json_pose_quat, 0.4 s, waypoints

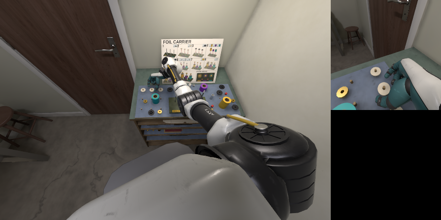R 615 -187 49, -20 51 -83, 93 37 0, 32, tips 15 13 125, 15 76 125, 6 44 74, -10 40 66, -22 39 59. Base. Camera 60 -33 672, 47 -22 -86, -42 -91 0
{"arm": {"position": [0.615, -0.187, 0.049], "rotation": [0.238, -0.539, -0.792, -0.161], "gripper": 0.032, "thumb": [0.015, 0.013, 0.125], "index": [0.015, 0.076, 0.125], "middle": [0.006, 0.044, 0.074], "ring": [-0.010, 0.040, 0.066], "little": [-0.022, 0.039, 0.059]}, "base": [0.000, 0.000, 0.000]}

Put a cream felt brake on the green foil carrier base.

{"arm": {"position": [0.615, -0.187, 0.044], "rotation": [0.234, -0.539, -0.793, -0.159], "thumb": [0.015, 0.014, 0.124], "index": [0.015, 0.079, 0.126], "little": [-0.021, 0.039, 0.060]}, "base": [0.000, 0.000, 0.001]}
